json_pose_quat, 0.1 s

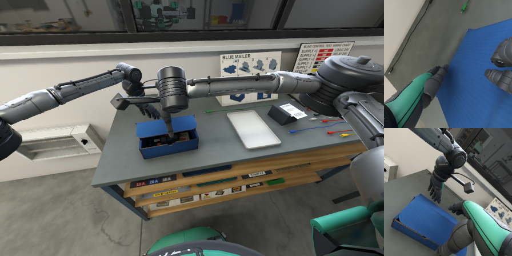R 453 -9 199, 12 0 -99, 99 3 12, 96, tips 15 -12 123, 21 106 124, 4 106 125, -12 107 122, -28 105 102. L 545 93 103, -50 21 -84, -78 32 54, 30, tips 56 -104 74, 27 -143 97, 4 -154 102, -18 -145 98, -40 -123 85. Base. Head -12 41. Camera 116 -17 499, 68 -15 -71, -20 -98 2
{"right": {"position": [0.453, -0.009, 0.199], "rotation": [0.041, 0.695, 0.717, 0.041], "gripper": 0.096, "thumb": [0.015, -0.012, 0.123], "index": [0.021, 0.106, 0.124], "middle": [0.004, 0.106, 0.125], "ring": [-0.012, 0.107, 0.122], "little": [-0.028, 0.105, 0.102]}, "left": {"position": [0.545, 0.093, 0.103], "rotation": [0.154, 0.535, -0.796, -0.236], "gripper": 0.030, "thumb": [0.056, -0.104, 0.074], "index": [0.027, -0.143, 0.097], "middle": [0.004, -0.154, 0.102], "ring": [-0.018, -0.145, 0.098], "little": [-0.040, -0.123, 0.085]}, "base": [0.000, 0.000, 0.000], "head": [-0.201, 0.720]}

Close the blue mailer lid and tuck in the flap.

{"right": {"position": [0.453, -0.009, 0.197], "index": [0.021, 0.105, 0.124]}, "left": {"rotation": [0.154, 0.535, -0.796, -0.237], "middle": [0.004, -0.153, 0.102], "ring": [-0.018, -0.144, 0.098]}}
